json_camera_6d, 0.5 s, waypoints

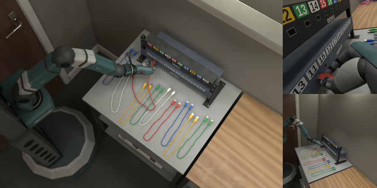R 66 -176 1783, 44 -46 77, 85 49 -20, 0, tips 15 37 123, 16 59 125, 6 45 63. Base. Camera 2480, -1 -38 -92
{"arm": {"position": [0.066, -0.176, 1.783], "rotation": [0.281, -0.742, -0.609, 0.851, 0.485, -0.199], "gripper": 0.000, "thumb": [0.015, 0.037, 0.123], "index": [0.016, 0.059, 0.125], "middle": [0.006, 0.045, 0.063]}, "base": [0.000, 0.000, 0.000]}

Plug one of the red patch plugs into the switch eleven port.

{"arm": {"position": [0.068, -0.194, 1.792], "rotation": [0.271, -0.748, -0.606, 0.863, 0.468, -0.191], "gripper": 0.000, "thumb": [0.021, 0.073, 0.104], "index": [0.024, 0.022, 0.104], "middle": [0.006, 0.045, 0.062]}, "base": [0.000, 0.000, 0.000]}
